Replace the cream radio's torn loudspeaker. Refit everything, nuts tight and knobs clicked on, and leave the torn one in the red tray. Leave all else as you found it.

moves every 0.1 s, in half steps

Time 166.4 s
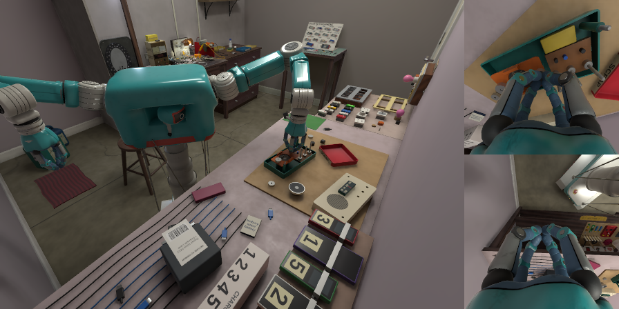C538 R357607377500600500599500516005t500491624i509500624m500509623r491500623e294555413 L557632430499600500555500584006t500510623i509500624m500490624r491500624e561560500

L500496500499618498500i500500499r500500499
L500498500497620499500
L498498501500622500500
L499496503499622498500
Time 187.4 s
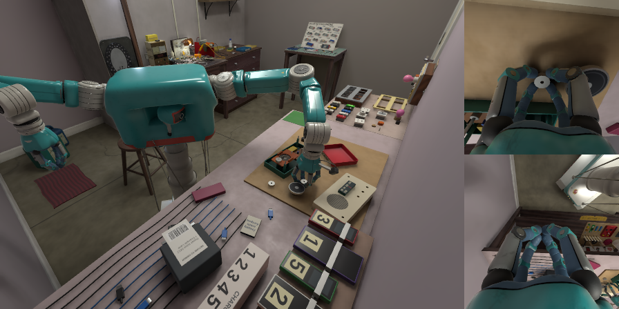C538 R357607377500600500599500516005t500491624i509500624m500509623r491500623e294555413 L563647395500600500499500400022t500518622i517500621m500482622r481500622e564574465

L499490503t500503500m500497500
L499480503i503500501m500497501r497500501
L499460503500504500500t500501501m500497501
L495442507500514500500t500501501i503500501
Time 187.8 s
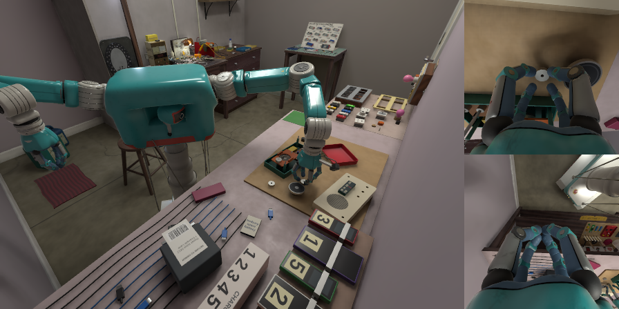C538 R357607377500600500599500516005t500491624i509500624m500509623r491500623e294555413 L563641396500600500497500400029t500521622i521500622m500479622r478500622e564572466

L487430514500534500500t500502501m500498501
L478426523500554500500r499500501
L473434530499570498500
L467446533499580498500
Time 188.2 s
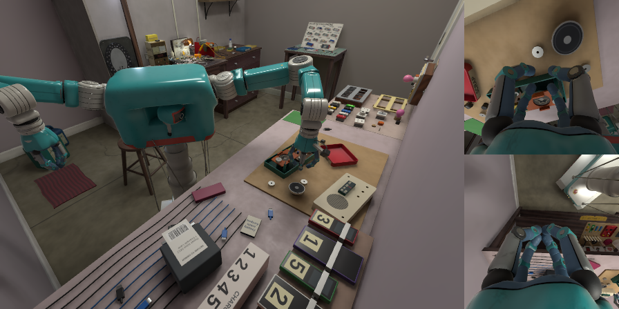C538 R357607377500600500599500516005t500491624i509500624m500509623r491500623e294555413 L558627401500600500455500411032t500523623i522500623m500477623r477500623e564567472

L466466534500586500500
L466482534501586502500
L467492535500586500500
L465496536500588500500
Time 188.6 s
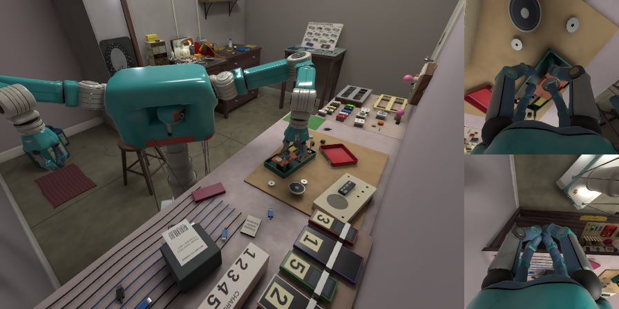C538 R357607377500600500599500516005t500491624i509500624m500509623r491500623e294555413 L551624407500600500414500448032t500523623i522500623m500477623r477500623e564565478

L465498536500588500500
L467500535500586500500
L469504532500578500500
L474508527500568500500
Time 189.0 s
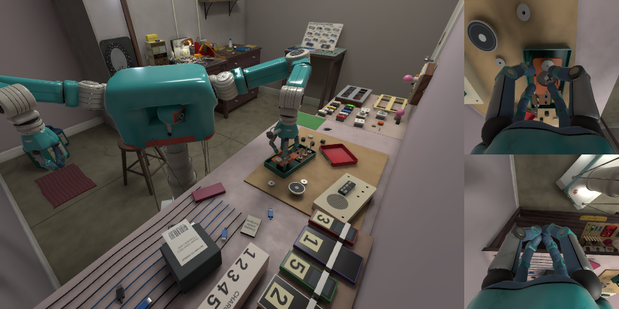C538 R357607377500600500599500516005t500491624i509500624m500509623r491500623e294555413 L543625415500600500401500515032t500523623i522500623m500477623r477500623e564563483

L482510518500546500500
L489508510500524500500
L496504505501510502500
hold
